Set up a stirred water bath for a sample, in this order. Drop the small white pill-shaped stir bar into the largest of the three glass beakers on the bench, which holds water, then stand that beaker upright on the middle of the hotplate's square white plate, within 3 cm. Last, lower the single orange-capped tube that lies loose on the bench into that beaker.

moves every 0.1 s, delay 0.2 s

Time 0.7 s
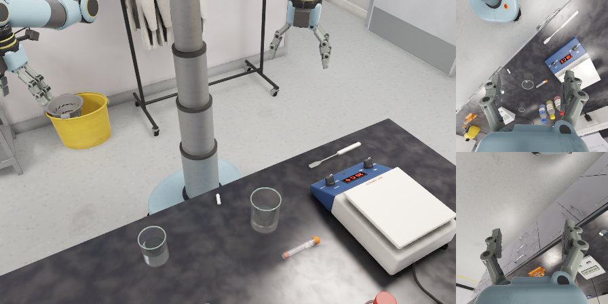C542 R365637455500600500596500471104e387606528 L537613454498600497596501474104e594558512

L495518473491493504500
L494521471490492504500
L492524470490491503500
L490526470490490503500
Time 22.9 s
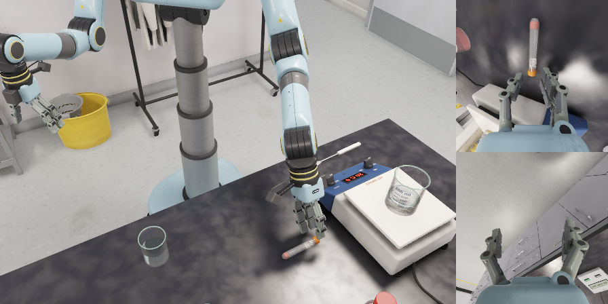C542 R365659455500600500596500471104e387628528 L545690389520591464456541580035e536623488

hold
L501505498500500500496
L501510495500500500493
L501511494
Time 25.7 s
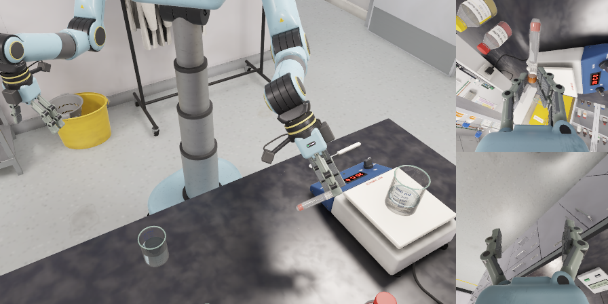C542 R365659455500600500596500471104e387628528 L552644387552573456517542589017e537623488

L539455501504518473500
L549465503504517474500
L559478504504516476500
L563490505503515479500
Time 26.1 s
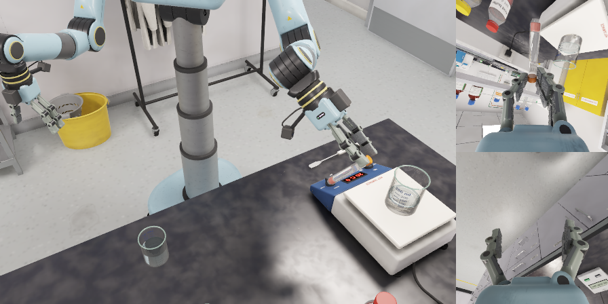C542 R365659455500600500596500471104e387628528 L564627387563557447547527584017e544622490

L559498505503513483500
L550501505502510486500
L537502503502507490500
L525502502501505494500
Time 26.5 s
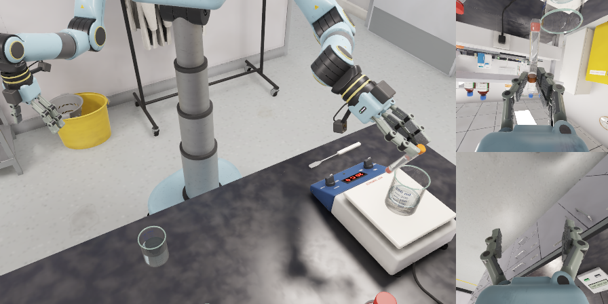C542 R366659455500600499596500471104e387628528 L591624389565540436569505573017e571613504

L513501502500502497500
hold
hold
L499499500
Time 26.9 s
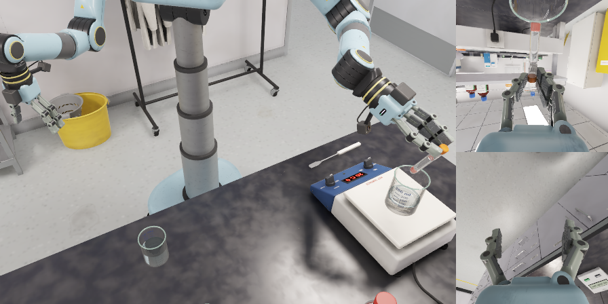C542 R365659455500600500596500471104e387628528 L598625390565537433572500569017e577609507

hold
hold
L498509501
L496519502
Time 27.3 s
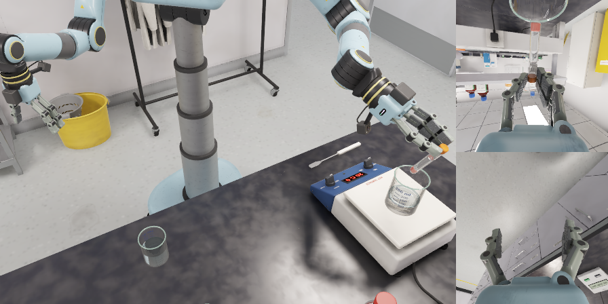C542 R365659455500600500596500471104e387628528 L598624390565537433572500570017e576609507

L494530502501501500500
L493535502
L492534503
L493529503
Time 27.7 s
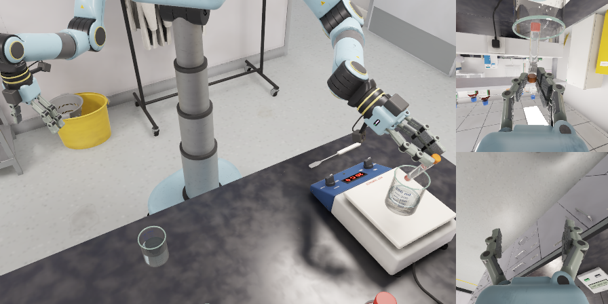C542 R365659455500600500596500471104e387628528 L596633390564537433572500569017e573613507

L495521502
L497515501
L498508501
hold
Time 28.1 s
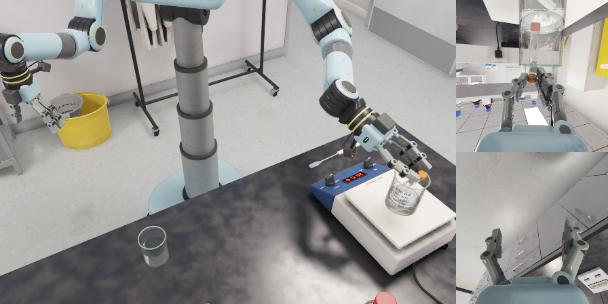C542 R365659455500600500596500471104e387628528 L594644391564537433572500569017e568619509

hold
hold
hold
L500499500500500500510
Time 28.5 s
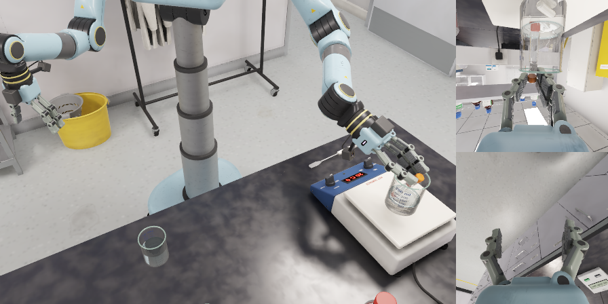C542 R365659455500600500596500471104e387628528 L593646391564537433572500569017e566620509

hold
hold
hold
L500498501
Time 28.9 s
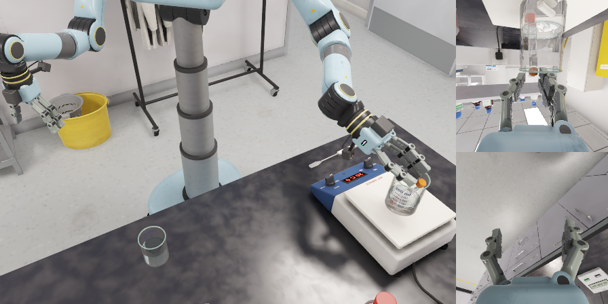C542 R365659455500600500596500471104e387628528 L593646391564537433572500569027e566620509

L498493503
L495486506500500500515
L490480511502500502500
L485478516505500504532
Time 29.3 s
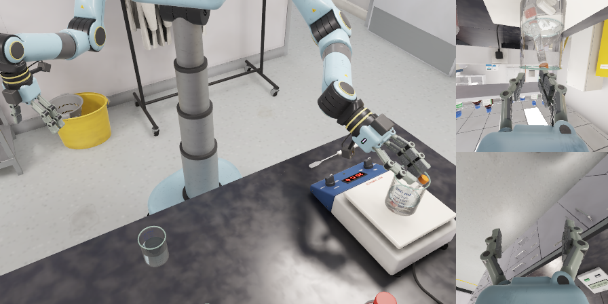C542 R365659455500600500596500471104e387628528 L593644391564537433572500569027e567619509

L482481519507500506500
L480485520508500507532
L480487521508499508500
L480487521509499508524
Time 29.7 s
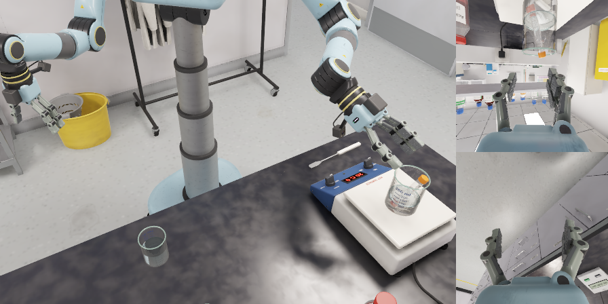C542 R365659455500600500596500471104e387628528 L585635399561547436573500569071e575614512

L481487521509500508500
L481488521509500508521
L484490518507500507500
L487492513506500506500
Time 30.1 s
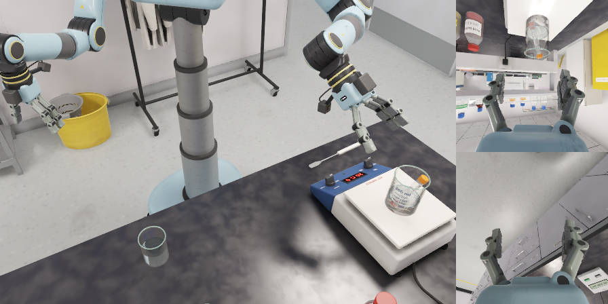C542 R365659455500600500596500471104e387628528 L578631407556559442572499569098e579609512

L493495507
hold
hold
hold
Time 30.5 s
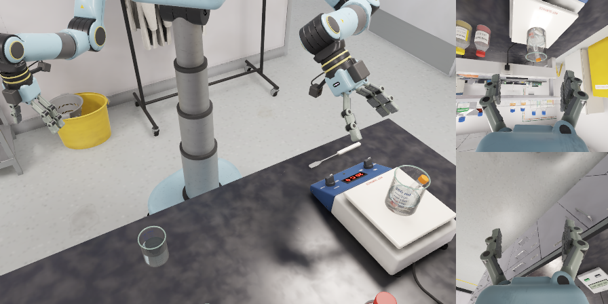C542 R365659455500600500596500471104e387628528 L574628411552567446573500569104e583603511

hold
hold
hold
hold
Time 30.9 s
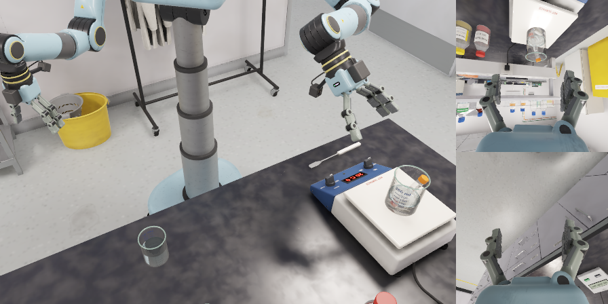C542 R365659455500600500596500471104e387628528 L574628411552567446573500569104e583603511

hold
hold
hold
hold
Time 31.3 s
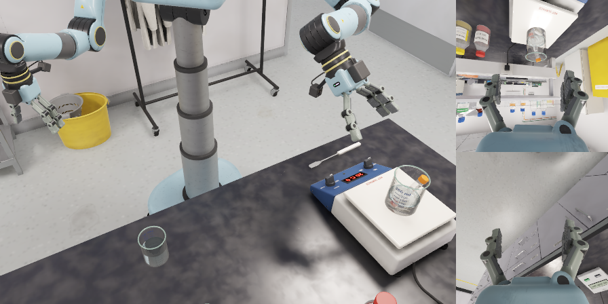C542 R365659455500600500596500471104e387628528 L574628411552567446573500569104e583603511

hold
hold
hold
hold
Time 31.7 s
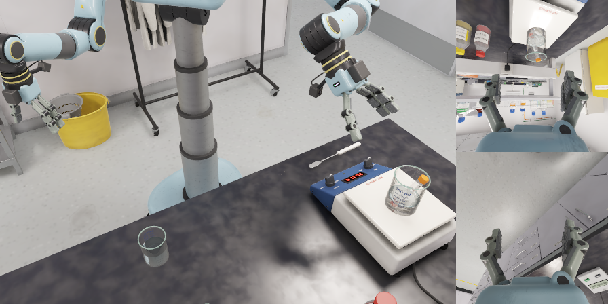C542 R365659455500600500596500471104e387628528 L574628411552567446573500569104e583603511

hold
hold
hold
hold
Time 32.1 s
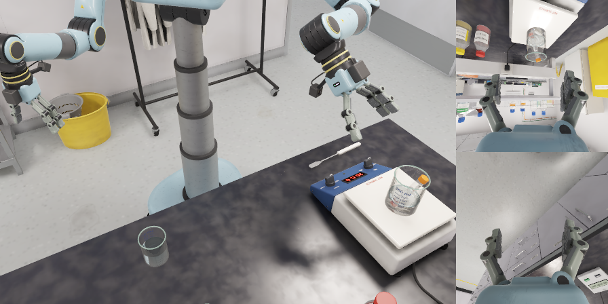C542 R365659455500600500596500471104e387628528 L574628411552567446573500569104e583603511

done
